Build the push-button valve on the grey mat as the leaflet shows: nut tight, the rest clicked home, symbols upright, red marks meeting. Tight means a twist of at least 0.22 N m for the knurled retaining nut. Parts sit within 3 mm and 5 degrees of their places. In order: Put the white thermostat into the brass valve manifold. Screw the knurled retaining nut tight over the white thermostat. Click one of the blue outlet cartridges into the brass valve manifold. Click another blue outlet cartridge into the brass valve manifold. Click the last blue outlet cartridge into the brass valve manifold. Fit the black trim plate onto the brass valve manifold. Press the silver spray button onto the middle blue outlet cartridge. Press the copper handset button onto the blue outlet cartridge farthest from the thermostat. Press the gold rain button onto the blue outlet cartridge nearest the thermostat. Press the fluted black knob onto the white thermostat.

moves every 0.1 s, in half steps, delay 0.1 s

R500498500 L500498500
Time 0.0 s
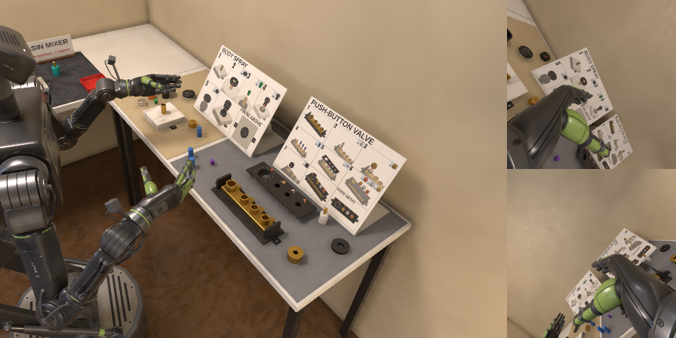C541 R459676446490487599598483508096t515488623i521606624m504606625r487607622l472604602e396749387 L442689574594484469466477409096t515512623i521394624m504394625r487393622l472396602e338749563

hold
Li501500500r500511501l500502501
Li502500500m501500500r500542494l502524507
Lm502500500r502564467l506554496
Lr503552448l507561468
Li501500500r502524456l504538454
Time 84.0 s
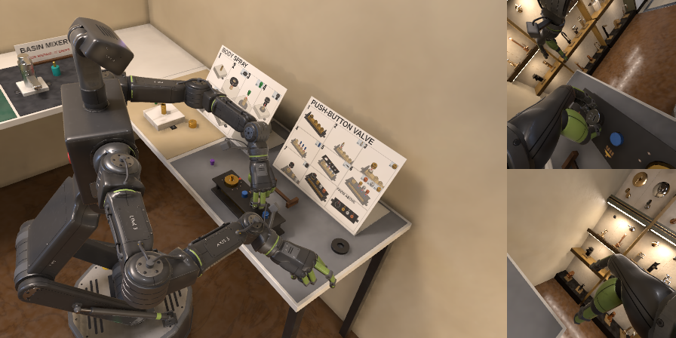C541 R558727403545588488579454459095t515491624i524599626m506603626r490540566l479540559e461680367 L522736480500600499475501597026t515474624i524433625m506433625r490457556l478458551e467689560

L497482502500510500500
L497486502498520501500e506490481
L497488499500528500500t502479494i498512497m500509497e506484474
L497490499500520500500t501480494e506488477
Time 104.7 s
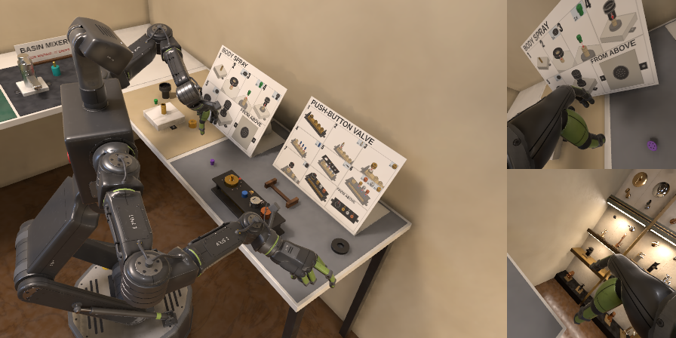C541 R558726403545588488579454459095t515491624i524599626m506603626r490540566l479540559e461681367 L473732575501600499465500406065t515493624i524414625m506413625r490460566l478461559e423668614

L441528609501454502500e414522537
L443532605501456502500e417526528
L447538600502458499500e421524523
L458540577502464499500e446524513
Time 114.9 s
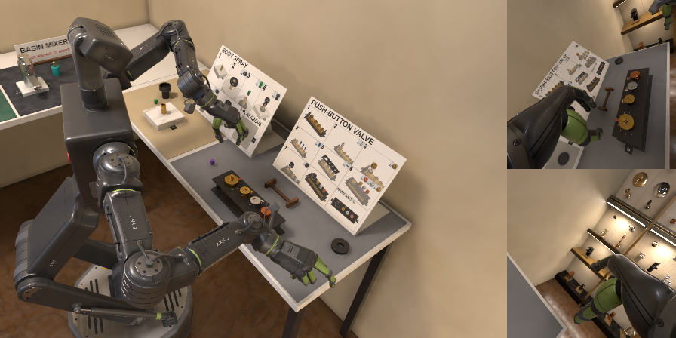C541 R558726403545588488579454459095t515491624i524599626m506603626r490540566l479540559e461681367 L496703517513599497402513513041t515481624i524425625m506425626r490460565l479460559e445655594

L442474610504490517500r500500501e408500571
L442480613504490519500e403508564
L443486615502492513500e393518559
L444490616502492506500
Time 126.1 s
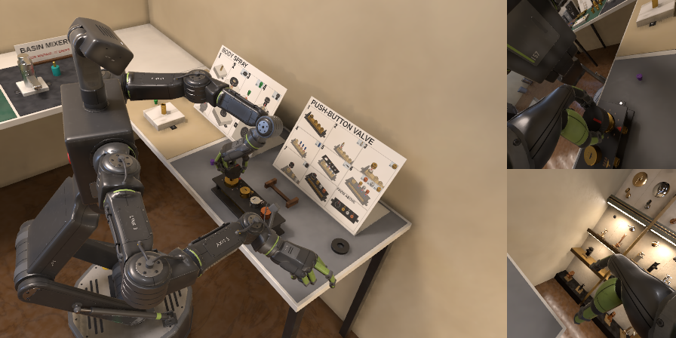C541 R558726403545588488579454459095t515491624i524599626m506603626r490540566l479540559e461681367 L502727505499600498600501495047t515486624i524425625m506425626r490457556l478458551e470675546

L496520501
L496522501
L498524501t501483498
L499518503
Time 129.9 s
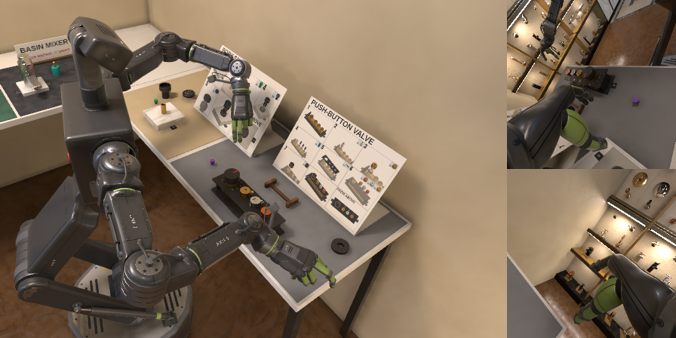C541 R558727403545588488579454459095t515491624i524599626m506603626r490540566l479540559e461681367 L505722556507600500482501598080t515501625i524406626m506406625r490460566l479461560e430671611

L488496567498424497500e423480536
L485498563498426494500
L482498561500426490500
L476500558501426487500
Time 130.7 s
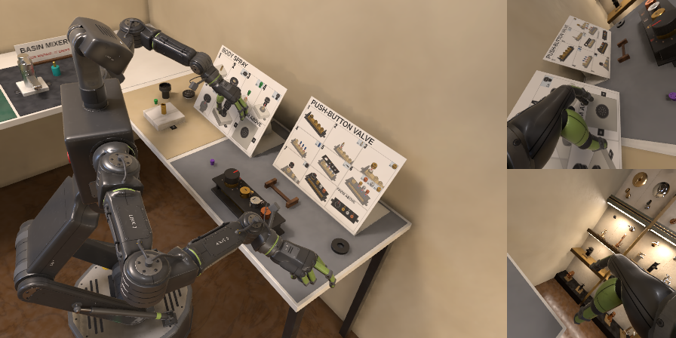C541 R557726403545588488579454459095t515491624i524599626m506603626r490540566l479540559e461681367 L497722581517598508407513533080t515501625i524406626m506406625r490460566l479461560e400667620

L467502544495432472500
L465502544493432468500
L463502545490430468500
L462504543487432467500e491520501
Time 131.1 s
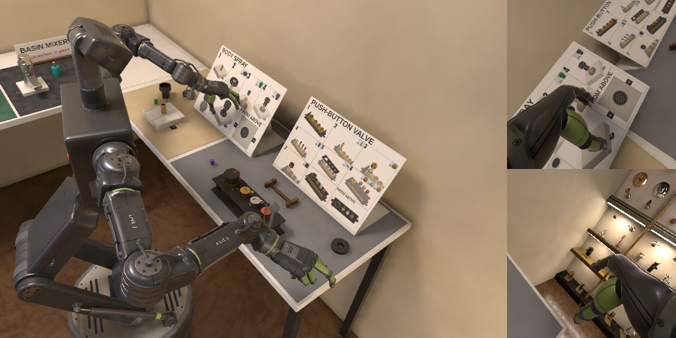C541 R557726403545588488579454459095t515491624i524599626m506603626r490540566l479540559e461681367 L490723590530594517407533483080t515501625i524406626m506406625r490460566l479461560e390675622

L467508537486442473500e507510500
L475510527489456481500
L484510516493472490500
hold
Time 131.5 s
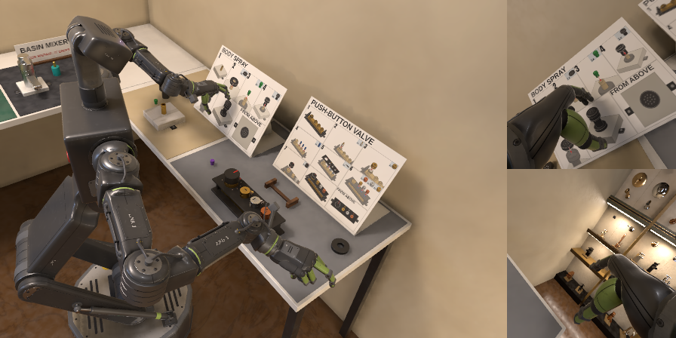C541 R557726403546588487579454459095t515491624i524599626m506603626r490540566l479540559e461680367 L483725598540588523431546444080t515501625i524406626m506406625r490460566l479461560e389678622

L499498503500498500500
L498498501
hold
hold
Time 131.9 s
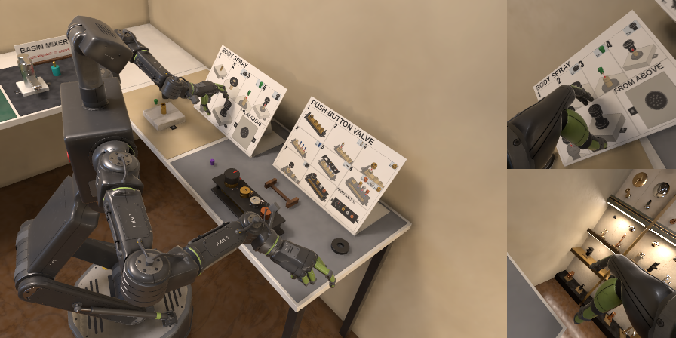C541 R557726403545588487579454459095t515491624i524599626m506603626r490540566l479540559e461680367 L483725599540588524435547440080t515501625i524406626m506406625r490460566l479461560e390679622

hold
hold
hold
hold
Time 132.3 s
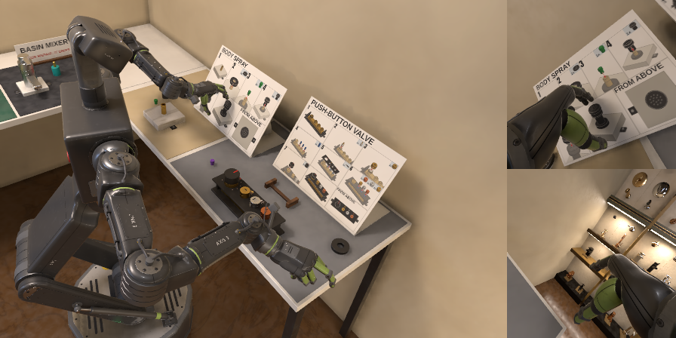C541 R557726403545588487579454459095t515491624i524599626m506603626r490540566l479540559e461680367 L483726599540588524435546440080t515501625i524406626m506406625r490460566l479461560e390679622

hold
hold
hold
hold
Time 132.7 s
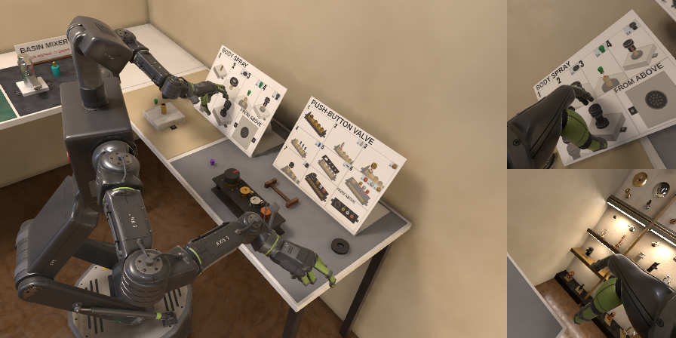C541 R557726403545588487579454459095t515491624i524599626m506603626r490540566l479540559e461680367 L483726599540588524435546440080t515501625i524406626m506406625r490460566l479461560e390679622

done
